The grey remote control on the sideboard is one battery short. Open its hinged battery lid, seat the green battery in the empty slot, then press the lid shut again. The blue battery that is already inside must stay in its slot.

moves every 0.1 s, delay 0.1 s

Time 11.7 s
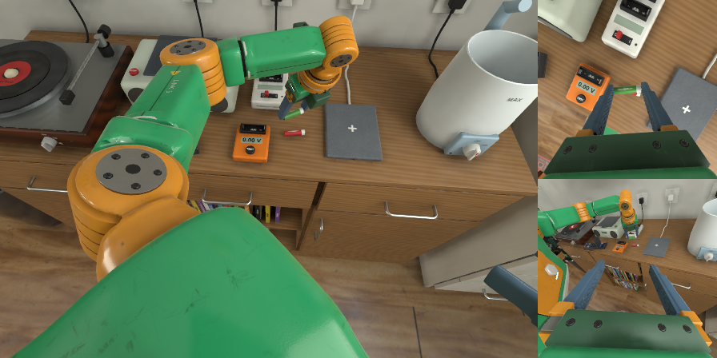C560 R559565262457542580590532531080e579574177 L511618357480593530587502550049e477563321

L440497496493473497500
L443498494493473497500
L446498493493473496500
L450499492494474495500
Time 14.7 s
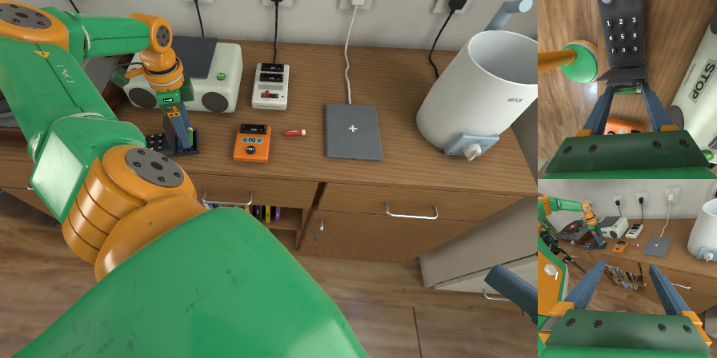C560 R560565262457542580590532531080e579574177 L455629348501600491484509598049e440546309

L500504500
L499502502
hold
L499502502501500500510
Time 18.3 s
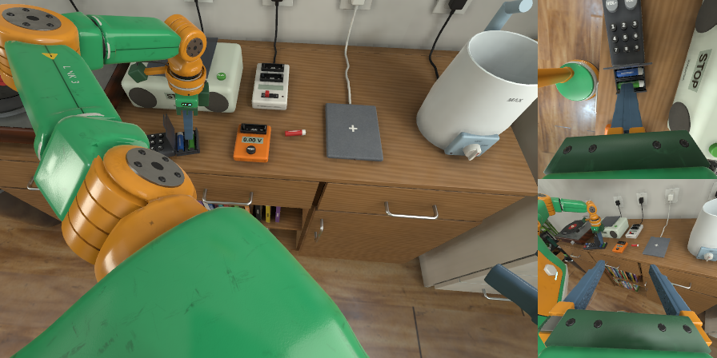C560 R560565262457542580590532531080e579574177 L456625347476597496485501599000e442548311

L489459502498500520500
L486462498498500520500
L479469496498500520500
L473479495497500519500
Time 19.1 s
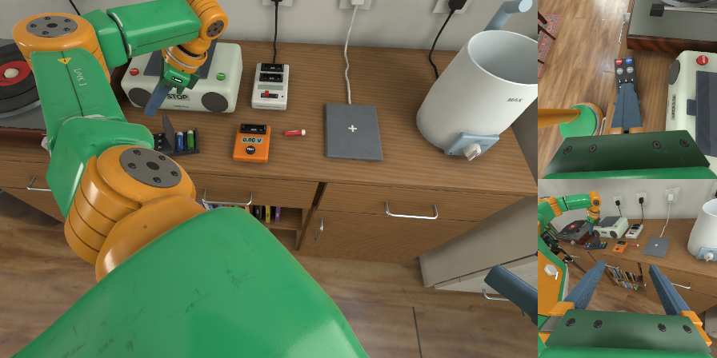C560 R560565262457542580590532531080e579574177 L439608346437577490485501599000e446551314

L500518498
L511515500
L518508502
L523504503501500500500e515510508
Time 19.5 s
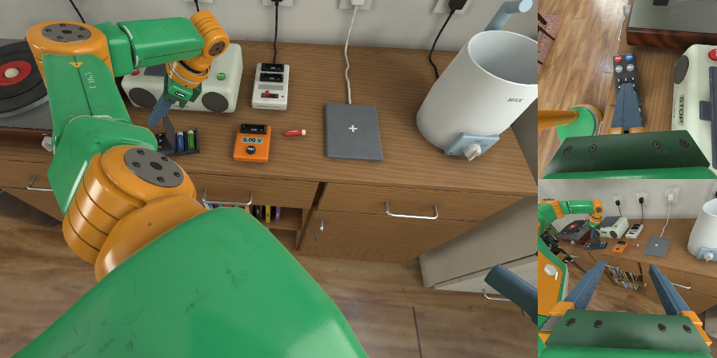C560 R560565262457542580590532531080e579574177 L440615346436576489484501599000e447554314

L525503503
L524505503
L521510503
L518514502
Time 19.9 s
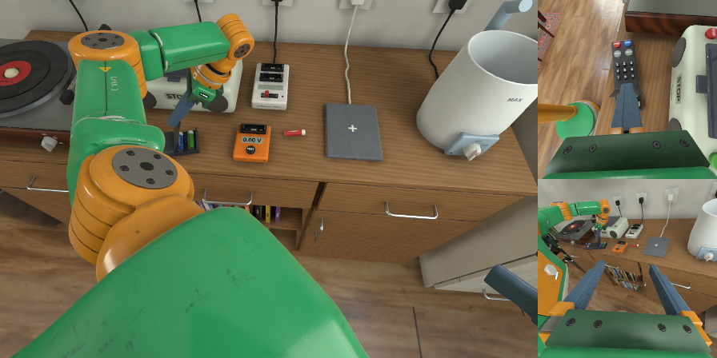C560 R560565262457542580590532531080e579574177 L450617348436576489484500599000e454558317

L513516501
L510518501
L506517500
L503514499
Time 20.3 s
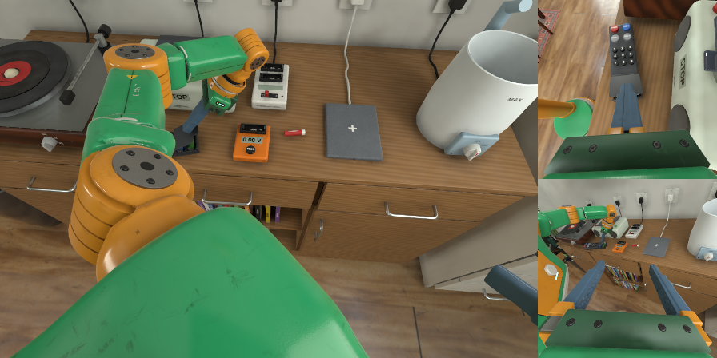C560 R560565262457542580590532531080e579574177 L455624349436576489484501599000e460563319

L501511499
L501508499
L500504499
hold
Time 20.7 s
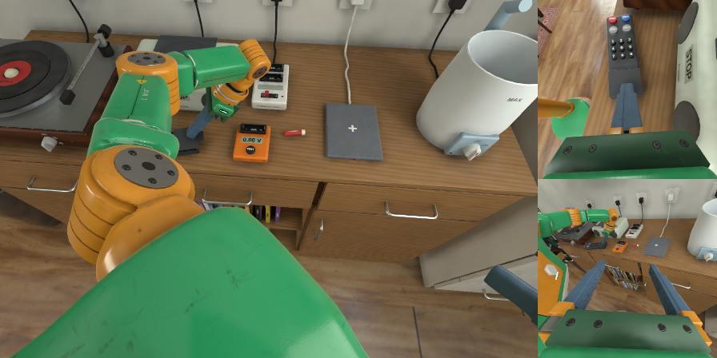C560 R559565262457542580590532531080e579574177 L455628349436576489484500599000e463566319

hold
hold
L503492500
L506481500500500499540
L511470501500500500540
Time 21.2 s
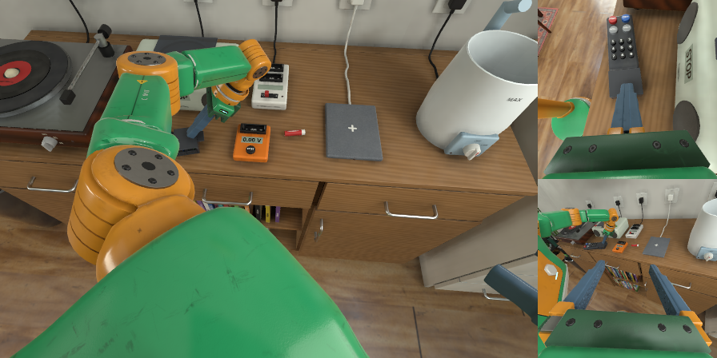C560 R560565262457542580590532531080e579574177 L456628349436576490484500599000e463565319

L516465501500500500540e508486506
L520464502500500500540e515479509
L519467502500499501526e516475507
L514473501e515476506
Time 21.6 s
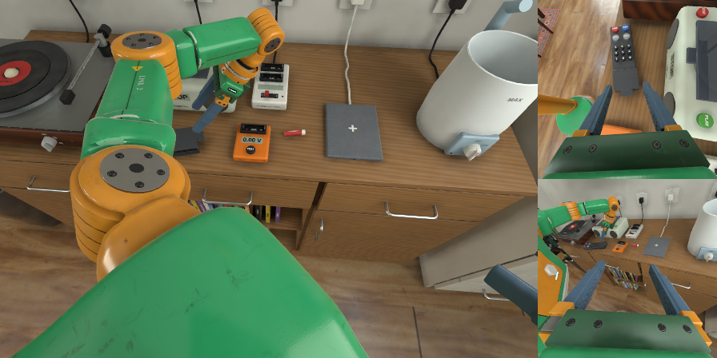C560 R559565262457542580590532531080e579574177 L463614350437577490485500599065e465559321

L510480501e511481503
L505488500e508489502
L501495499
hold
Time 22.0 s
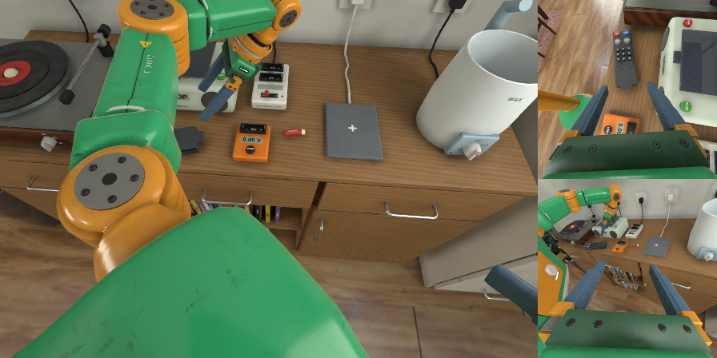C560 R559565262457542580590532531080e579573177 L467606351437577489484500599070e469551322

hold
hold
hold
hold
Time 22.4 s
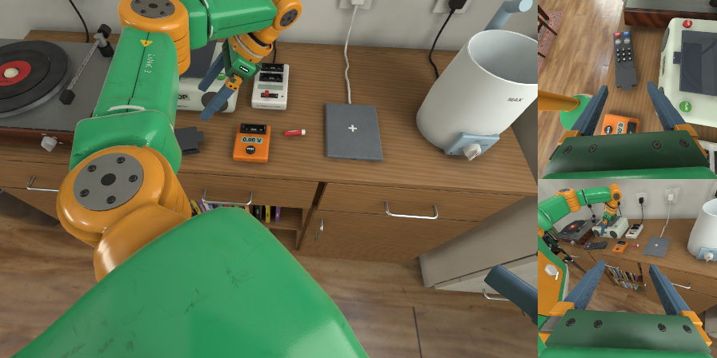C560 R559565262457542580590532531080e579573177 L467606351437577489484501599070e469551322

hold
hold
hold
hold
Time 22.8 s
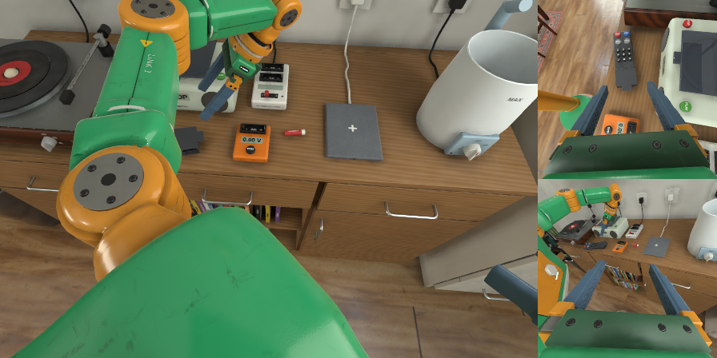C560 R559565262457542580590532531080e579573177 L467606351437577489484501599070e469551322

done
